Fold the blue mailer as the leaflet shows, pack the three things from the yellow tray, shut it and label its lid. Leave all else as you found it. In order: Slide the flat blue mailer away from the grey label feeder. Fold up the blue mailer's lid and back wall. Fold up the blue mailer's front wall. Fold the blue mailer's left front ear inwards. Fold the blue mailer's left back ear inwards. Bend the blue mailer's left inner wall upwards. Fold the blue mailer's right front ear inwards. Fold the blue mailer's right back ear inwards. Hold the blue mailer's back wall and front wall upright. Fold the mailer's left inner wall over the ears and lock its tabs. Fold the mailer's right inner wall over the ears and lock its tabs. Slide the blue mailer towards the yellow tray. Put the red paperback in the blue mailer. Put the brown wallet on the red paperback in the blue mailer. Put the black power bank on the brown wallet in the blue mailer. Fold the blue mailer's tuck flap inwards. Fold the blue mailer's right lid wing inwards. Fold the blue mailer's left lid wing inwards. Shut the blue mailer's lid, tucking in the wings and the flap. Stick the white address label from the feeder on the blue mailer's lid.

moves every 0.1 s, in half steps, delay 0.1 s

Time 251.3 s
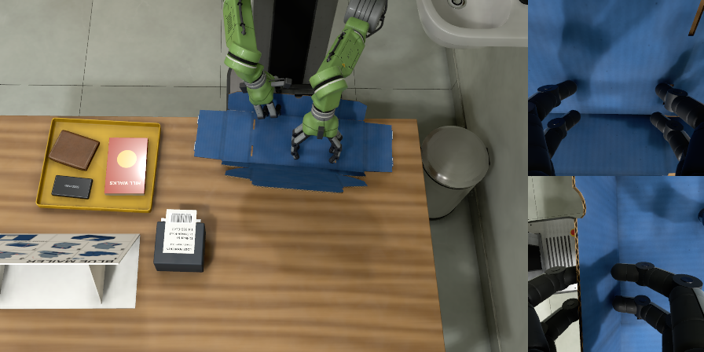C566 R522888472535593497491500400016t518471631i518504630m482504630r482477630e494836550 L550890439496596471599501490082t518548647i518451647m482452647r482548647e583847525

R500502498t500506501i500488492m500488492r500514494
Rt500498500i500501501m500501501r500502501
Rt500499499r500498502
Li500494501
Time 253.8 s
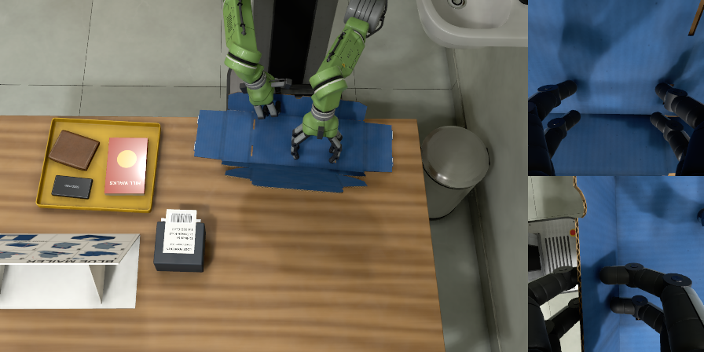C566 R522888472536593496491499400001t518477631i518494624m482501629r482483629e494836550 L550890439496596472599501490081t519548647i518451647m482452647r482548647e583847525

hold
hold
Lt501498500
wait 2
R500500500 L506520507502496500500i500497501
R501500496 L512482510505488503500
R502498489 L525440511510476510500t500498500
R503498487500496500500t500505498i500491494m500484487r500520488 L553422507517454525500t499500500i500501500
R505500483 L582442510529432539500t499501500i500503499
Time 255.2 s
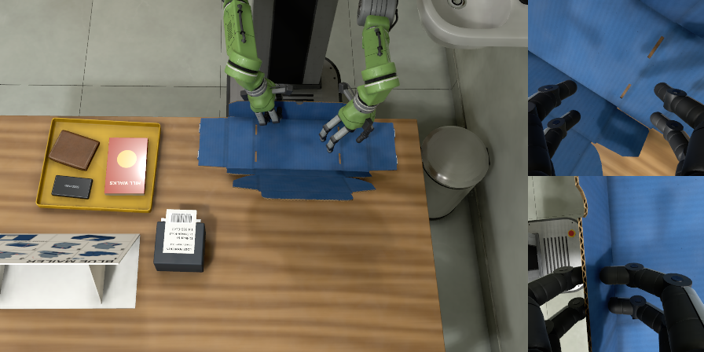C566 R524888466536593498494500400000t518478630i518494624m482499628r482483629e494836544 L569873442475596487582528550080t518547647i518451647m482452647r482548647e591840522

R505500487500496500500 L565494546547424539500
R506500489500494500500 L557504556551426538500
R506500489i500490493 L552510563552428536500
R506500489498496502500m500485488 L545510558548434533500
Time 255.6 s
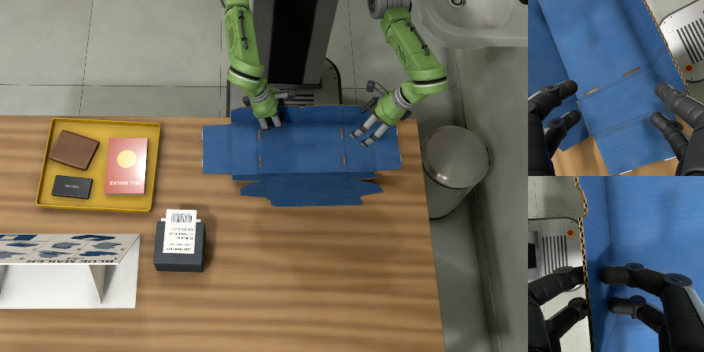C566 R525888463536593499498500400000t518478630i518494624m482499628r482483629e495836539 L583871451451587498532520592080t518548647i518452647m482452647r482548647e597833526

R504500491 L528506537531460520500
R503500493500498500500 L509502514512486508500
R501500496500498500500
hold
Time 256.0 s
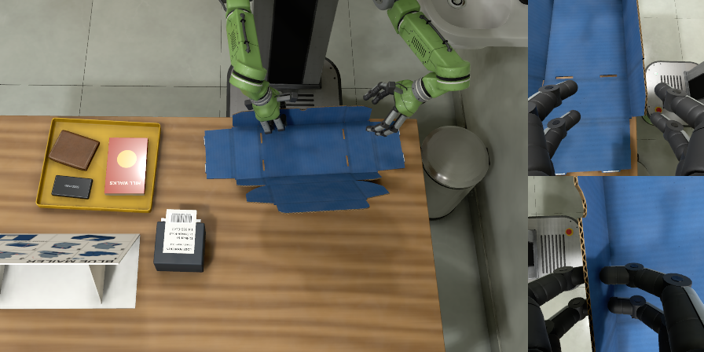C566 R526888460536593500500500400000t518478630i518494624m482499628r482483629e495836537 L589872459438578499499500600080t518548647i518452647m482452647r482548647e599829531

hold
hold
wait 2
R499500504 L503498504
hold
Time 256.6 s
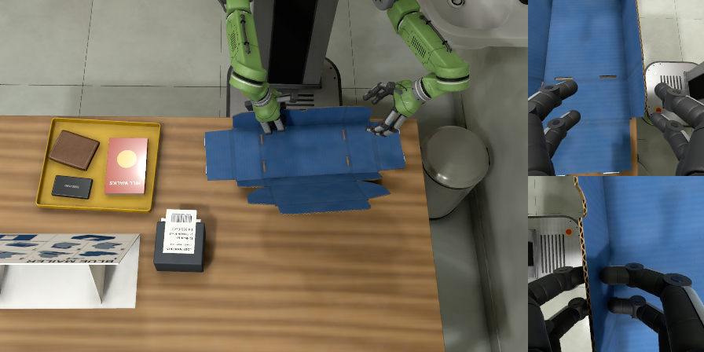C566 R526888460536593500500500400000t518478630i518494624m482499628r482483629e495836537 L589873459438579500500500600080t518548647i518452647m482452647r482548647e599829531

R499500504i500490492 L503500504
Rr500520487
hold
Re500490498 L498500502
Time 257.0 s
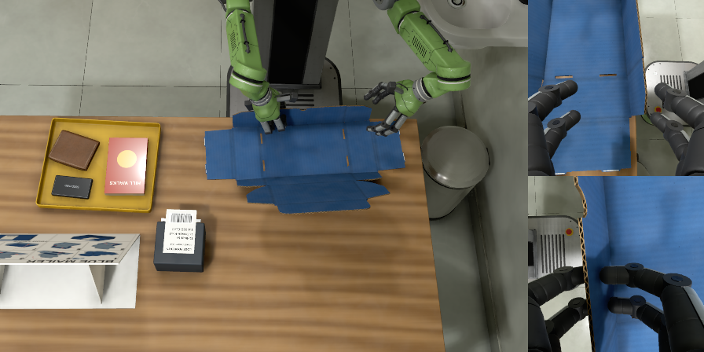C566 R526888460536593500500500400000t518478630i518494624m482499628r482483629e495836537 L590873460438579500500500600080t518548647i518452647m482452647r482548647e599829531

L495524515500494500500
L494552530500486500500
L494570520500488500500
L498570492
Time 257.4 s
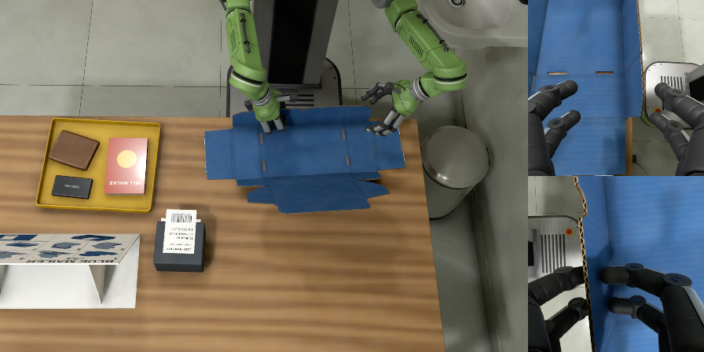C566 R526888460536593500500500400000t518478630i518494624m482499628r482483629e495835537 L589878462438579497495500600080t518548647i518452647m482452647r482548647e597832535

L503548456
L504518430
L479500431499498496500
L447498452498498492500
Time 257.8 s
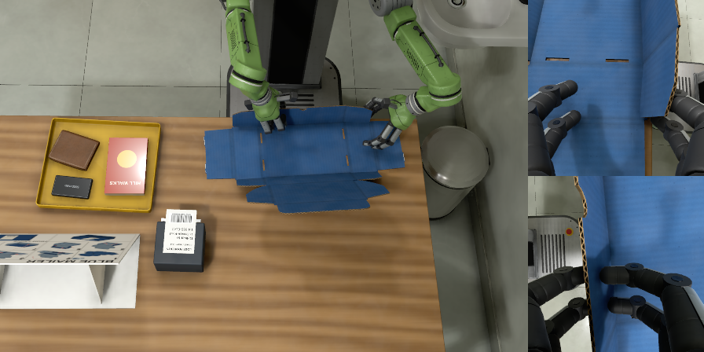C566 R526888461536593500500500400000t518478630i518494624m482499628r482483629e495835537 L589888457438578496493500600080t518548647i518452647m482452647r482548647e600836529

R499500504t501504499 L425496473500498490500
L419496484500500490500
L476498493499500496500t501499500
Rm500486488 L557500500499498504500
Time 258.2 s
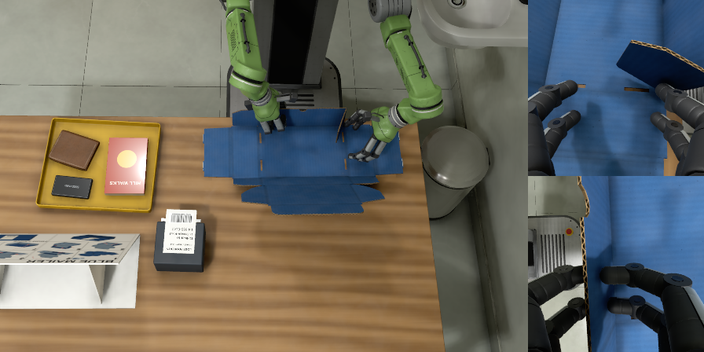C566 R526888461536593500500500400000t519478630i518494624m482498628r482483629e495835537 L576888447443582497493500600080t518548647i518452647m482452647r482548647e597836525

L609500502498498511500
L618500498498500511500
L608502478500500508500
L592500450499500506500
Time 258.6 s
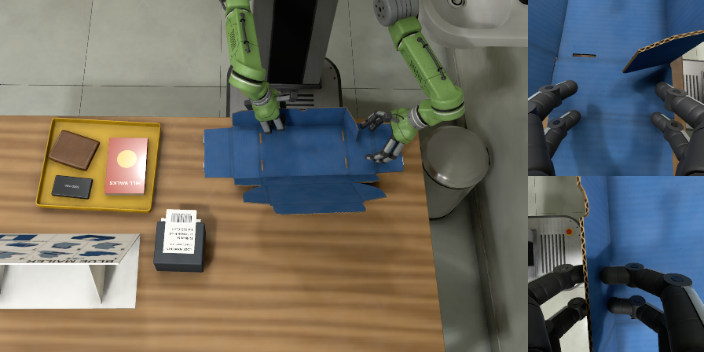C566 R526888461536593500500500400000t519478630i518494624m482498628r482483629e495835537 L590888446440580496493500600080t519547647i518452647m482452647r482548647e603834520

L550500424499500504500
L505500407
L452500426
L411500465r500497500
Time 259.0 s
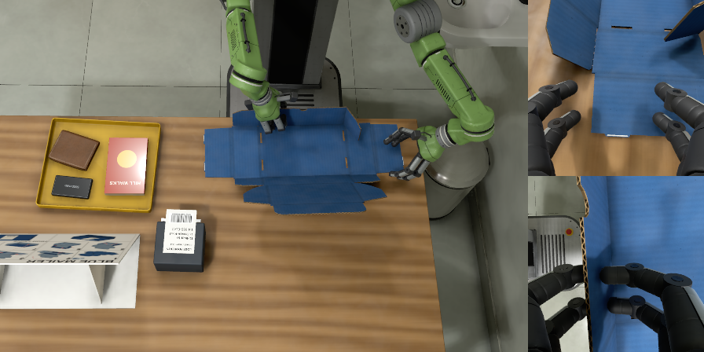C566 R526888461536593500500500400000t519478630i518494624m482498628r482483629e495835537 L605888431435576496493499600080t519548647i518452647m482452647r482551646e613828502

L421498521497498496500e456530542
L454498565497498496500e464540575
L479498586497498496500
L486498589499500496500
